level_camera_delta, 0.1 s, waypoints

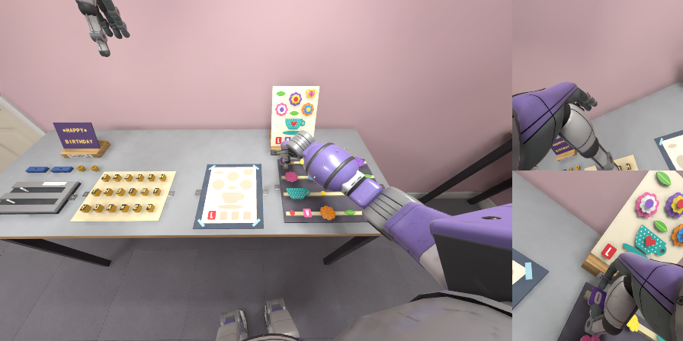R 122 561 497, 0 100 0, -1 0 100, 17, tips 17 23 107, 17 66 108, 6 44 68, -10 41 60. L -285 103 418, 0 100 0, 20 0 -98, 96, tips 15 12 123, 21 -106 124, 4 -106 125, -13 -107 122. Base. Head -11 52. Camera 595, 0 78 62, 100 0 0

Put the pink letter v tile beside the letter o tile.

R453482455500500500497t500501499i500496499m500500499r500501499 L500500500500500500500 B500500500 E504499
